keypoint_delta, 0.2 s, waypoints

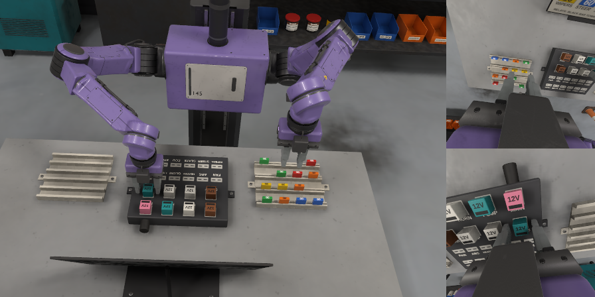R -167 962 720, 0 100 0, -100 0 1, 46. L 208 775 677, 0 100 0, -100 0 5, 28. Base. Camera 1030, 4 74 67, 100 -5 0

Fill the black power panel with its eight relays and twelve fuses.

R473444505499501500499500500 L493539520504500515497499484 B500500500
